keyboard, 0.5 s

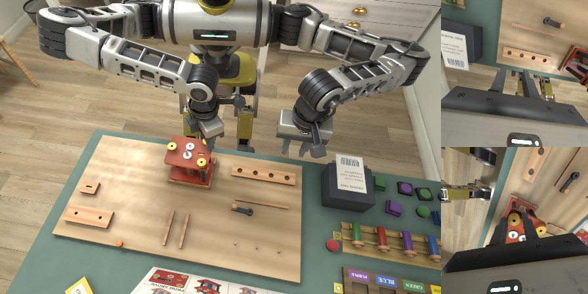R -38 589 395, 0 100 -1, 46 0 -89, 31. L 181 558 345, 0 100 0, -98 0 19, 32. Base. Camera 742, 0 84 54, 100 0 0

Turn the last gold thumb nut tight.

R> q55
